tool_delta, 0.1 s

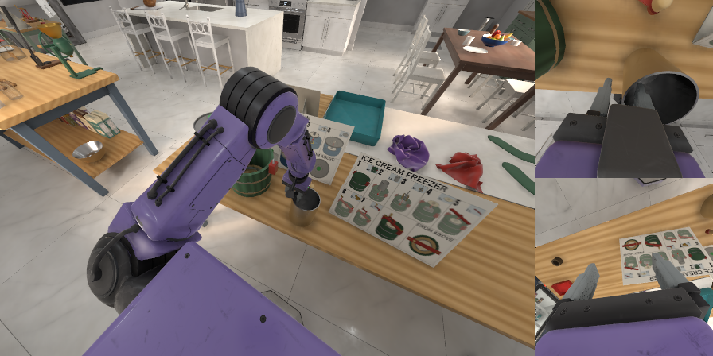R 565 291 128, 0 100 0, -84 0 54, 94. L 107 619 402, -1 100 0, 84 1 -55, 42. Base. Head 33 51. Camera 746, 0 78 62, 100 0 0

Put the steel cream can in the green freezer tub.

R500500500 L500500500500500500460
